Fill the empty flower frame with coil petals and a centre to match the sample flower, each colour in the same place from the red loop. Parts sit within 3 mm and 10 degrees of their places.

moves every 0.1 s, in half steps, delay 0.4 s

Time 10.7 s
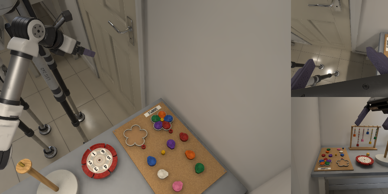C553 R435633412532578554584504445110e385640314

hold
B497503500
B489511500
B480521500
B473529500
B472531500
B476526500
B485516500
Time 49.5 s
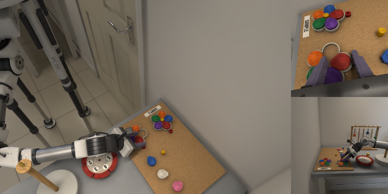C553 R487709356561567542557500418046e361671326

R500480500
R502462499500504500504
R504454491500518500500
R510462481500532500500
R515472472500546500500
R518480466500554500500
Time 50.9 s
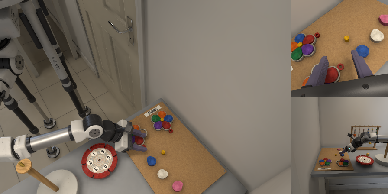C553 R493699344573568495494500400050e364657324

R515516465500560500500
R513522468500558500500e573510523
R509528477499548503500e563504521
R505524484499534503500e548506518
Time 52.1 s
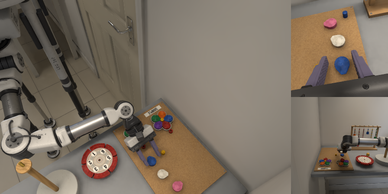C553 R500704329544569442421499439050e389663331

R500526500
R500530500
R501524502
R500512500
R500504500
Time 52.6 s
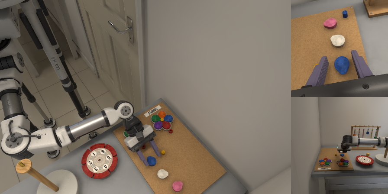C553 R500707329544569442421499439050e389664331

hold
R500500500500500500482
hold
hold
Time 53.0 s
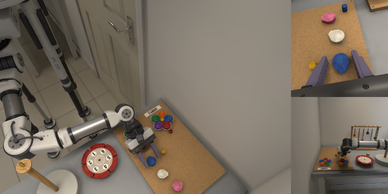C553 R500710329544569442421499439050e389665331

hold
hold
hold
R500500500500500500495
hold
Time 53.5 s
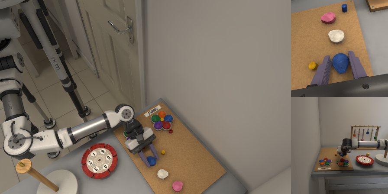C553 R500710329544569442421499439035e389665331

hold
R500480500
R499460503500496500500
R496452513500484500500
R494462528500470500500
R490472541500458500500
R488478551500450500500
R487484557500444500500
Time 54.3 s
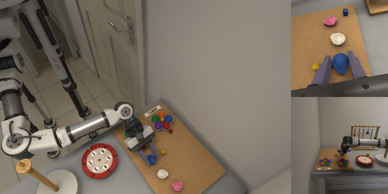C553 R499704331546569444424499435035e388662330

R488490558500444500500
R485494558502444499500e449488488
R485498558503444501500e454484490
R485504558501444502500e460486492
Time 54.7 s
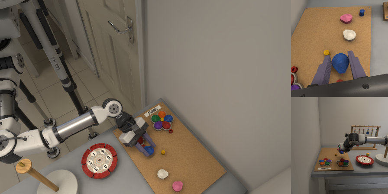C553 R497699340562569462449499414035e378660327

R485512558500444500500e468488494
R486520555500444500500
R487524548500446500500
R492524536502456499500
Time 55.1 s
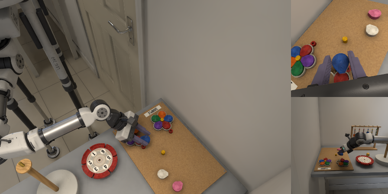C553 R494699352571569489485500401035e368658325

R495522521502470499500
R497516511500484500500
hold
hold
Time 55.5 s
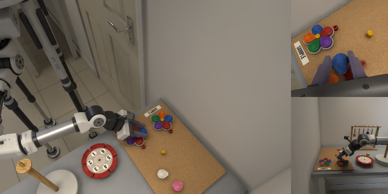C553 R492703362571569515521500402035e364656324

hold
hold
R500502500500496500500
R501504502500486500500
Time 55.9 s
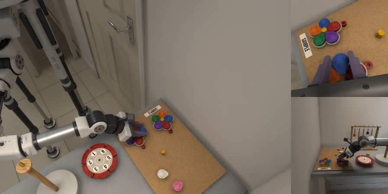C553 R491705363570569520528500404035e364656324

R502506504500484500500
R501506502
R500506500
R500506500
R500506500
R497506499
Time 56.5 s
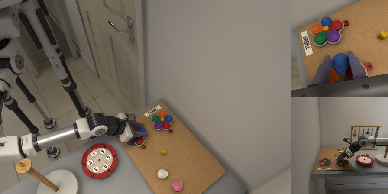C553 R491706363568569526535500406035e365657324

R496506497
R497506499
R500506500
R500506500
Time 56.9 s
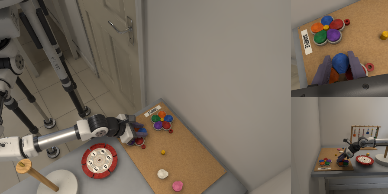C553 R491707363568569526536500407035e365657324

R500508500
R500510500
R500508500
R500504500
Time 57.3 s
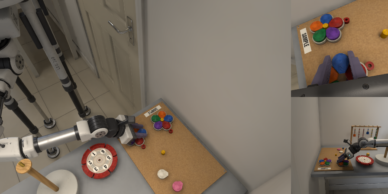C553 R491708363568569526535500407035e364658324

hold
hold
R500502500501500502510
R500502500501500502505
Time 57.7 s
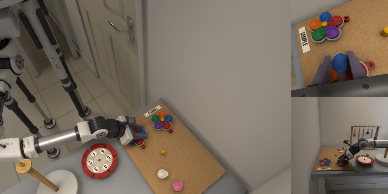C553 R491709363568569526535500407035e364659324

hold
hold
hold
hold
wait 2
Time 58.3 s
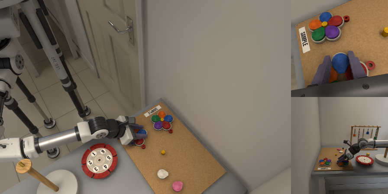C553 R491709363568569526535500406045e364659324

R500482500
R504462498500502500489
R515454485499514498500
R527462470500530500500
R541472454500544500500
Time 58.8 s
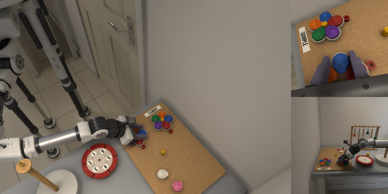C553 R491709363568569526535501407040e364658324

R551478442500552500500
R557484436499554498500
R557492436499556498500
R551504442500556500500
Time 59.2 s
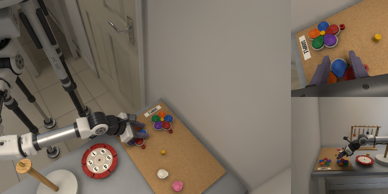C553 R494701359570569516522501403030e368653324

R545514447500554500500
R533522460499544498500
R522524473497532499500e540514515
R510516486498518501500e523504509
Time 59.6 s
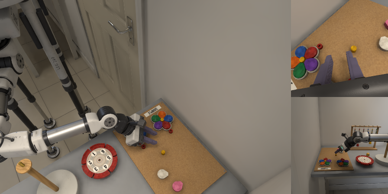C553 R506699347572569489485500401029e379654327

Re511498503
hold
hold
hold
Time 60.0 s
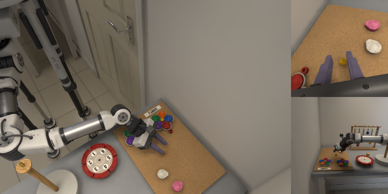C553 R512703339566569470458500409029e387657330

R501514502
R501526502
R500530500
R500524500
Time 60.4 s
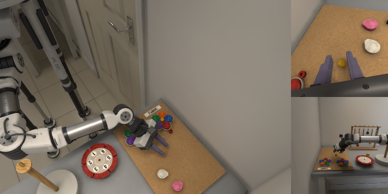C553 R512703339565569469457499410029e388657330

hold
R500504500
hold
R500500500500500500483
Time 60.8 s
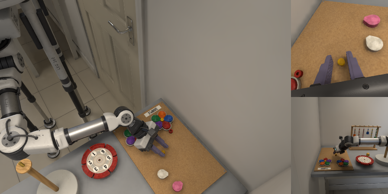C553 R512708339565569469457499410029e388660330

hold
hold
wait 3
R500500500500500500495
hold
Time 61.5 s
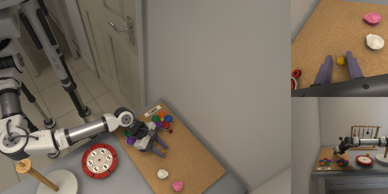C553 R512709339565569469457499410022e388660330

hold
R500482500
R496462502
R481454512
R462464527
R443474539e460484485
R430482548e453488484
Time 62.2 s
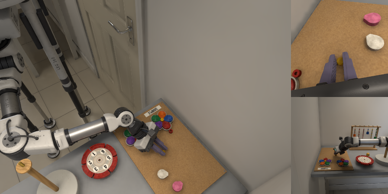C553 R512706339565569469457499410015e388659330

R424490553e454492486
R424498553e455500487
R429510550e461510491
R437520544e470514495
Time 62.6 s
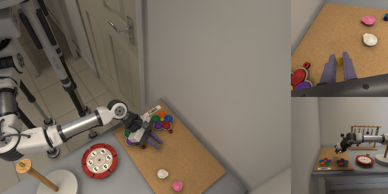C553 R503699345566569468457499410015e381655327

R454526533e478512496
R471524522
R486516512
hold
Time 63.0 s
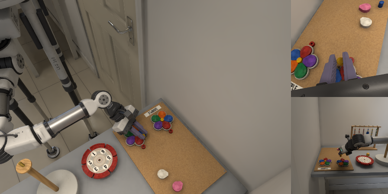C553 R488699356566569469457499410015e373657325

hold
hold
hold
R500502500
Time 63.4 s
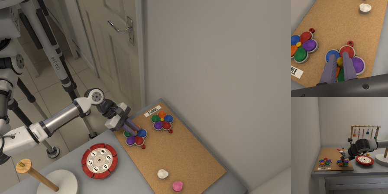C553 R483703359565569468457499410015e371658325

R498506501
R498508501
R498510501
R500512500
R500514500
R500514500
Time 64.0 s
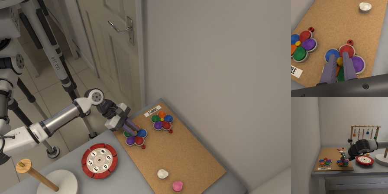C553 R483704360565569469457499410015e371659325

R502512499
R502508499
hold
R500502500
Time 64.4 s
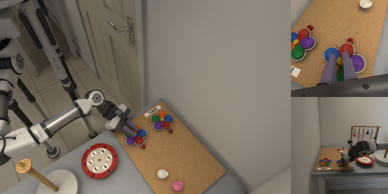C553 R483707360565569469457499410015e371661325

hold
hold
R500502500500500500510
hold
hold
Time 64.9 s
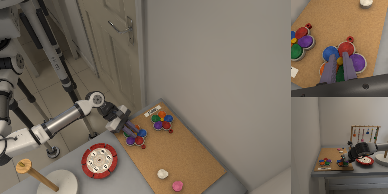C553 R483708359566569468457499410015e371661325

hold
R500500500
hold
R500488500500500500540
R500470500500500500540
R493450504500500500540
R480436508500500500532
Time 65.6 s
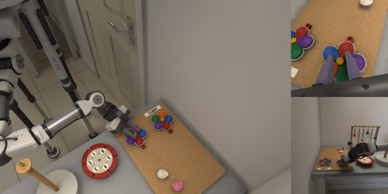C553 R483708360565569468457499410025e371661325

R467428515e480456492
R460426519e478452493
R459434521
R464450517501500502500
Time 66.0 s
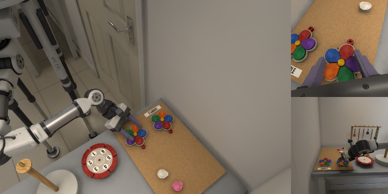C553 R482701360565569468457499410075e370657325

R474470511
R489486506
R496496502
R500500500
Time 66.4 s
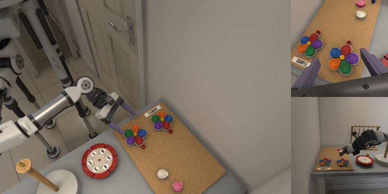C553 R474687364566569469457499410085e366649324

hold
hold
hold
hold
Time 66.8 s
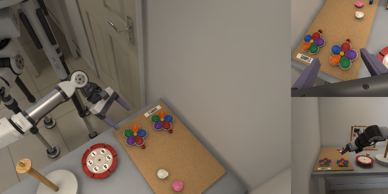C553 R472684365565569469457500410085e365648324

hold
hold
hold
hold
